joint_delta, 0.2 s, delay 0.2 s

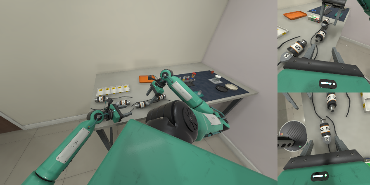R joints -49 36 73 125 -87 98 -51, 235 -567 893, 38 32 -87, 64 -77 0, 76. L joints 58 -14 -84 79 -84 41 -49, 331 -408 877, -41 -81 -41, -88 48 -7, 59. Torso joints 573. Camera 89 -80 1373, 33 -69 -65, -90 -43 0

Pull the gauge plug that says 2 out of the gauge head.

R506498456473474481456476
